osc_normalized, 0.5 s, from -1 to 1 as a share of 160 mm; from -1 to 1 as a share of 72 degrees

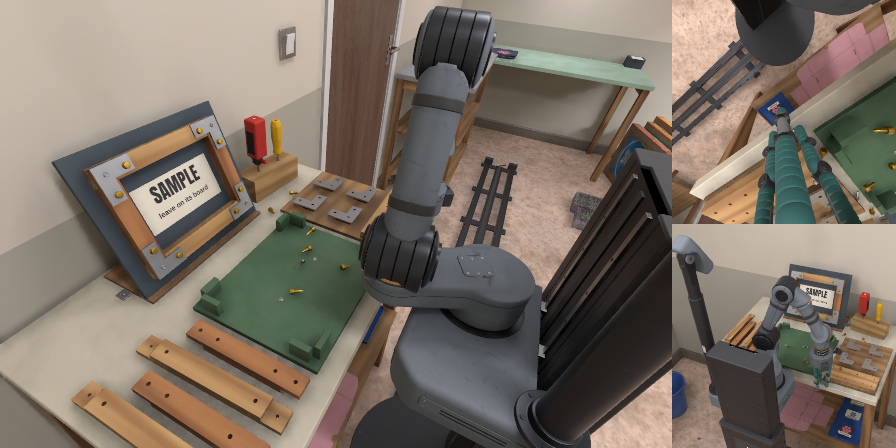R 230 -179 2, 0 0 -100, -10 100 0, 35. Base. Camera 124 487 582, 32 -72 -62, -89 -46 7

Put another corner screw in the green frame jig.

[0.003, 0.007, 0.161, 0.001, -0.001, 0.037, 0.52, 0.000, 0.000, 0.000]
